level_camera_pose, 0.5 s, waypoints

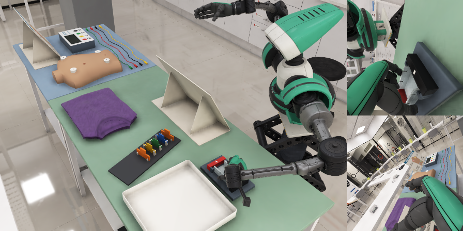R 151 536 1432, -73 24 -64, -66 -2 75, 96, tips 15 -12 123, 21 106 124, 4 106 125, -13 107 122, -28 104 102. L 223 950 828, -36 77 53, -82 1 -57, 47, tips 15 -5 124, 15 -89 126, 6 -43 74, -10 -41 65, -22 -40 57. Base. Camera 987, 0 62 78, 100 -1 0
R538634608427524436434498575096t500500500i500500500m500500500r500500500l500500500 L556737457464577553418501443047t500500500i500500500m500500500r500500500l500500500 B500500500

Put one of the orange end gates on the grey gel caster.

L553723457461577550422501438047r500500501l500501502
